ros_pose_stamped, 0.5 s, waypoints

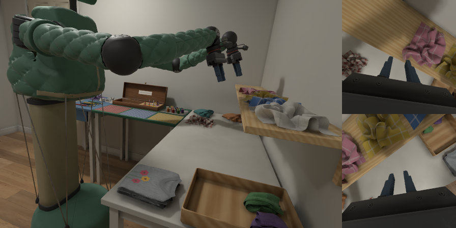R 881 70 1175, 38 -8 -92, -36 -93 -7, 25. L 963 332 1202, 41 6 -91, 27 -96 6, 33. Base. Camera 931 -849 1213, -29 92 -25, 94 32 8
right_pose: {position: {x: 0.8806, y: 0.0702, z: 1.1747}, orientation: {x: 0.962, y: -0.187, z: 0.200, w: 0.003}}
right_gripper: {position: 0.0253}
left_pose: {position: {x: 0.9628, y: 0.3322, z: 1.2015}, orientation: {x: 0.968, y: 0.141, z: 0.209, w: 0.002}}
left_gripper: {position: 0.0335}
base: {forward: 0.0000, left: 0.0000, turn_left: 0.000}

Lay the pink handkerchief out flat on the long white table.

right_pose: {position: {x: 0.9536, y: 0.1416, z: 1.1952}, orientation: {x: 0.952, y: -0.241, z: 0.186, w: -0.024}}
left_pose: {position: {x: 0.9471, y: 0.3304, z: 1.1900}, orientation: {x: 0.955, y: 0.194, z: 0.225, w: 0.019}}
left_gripper: {position: 0.0305}
base: {forward: 0.0000, left: -0.0001, turn_left: -0.001}
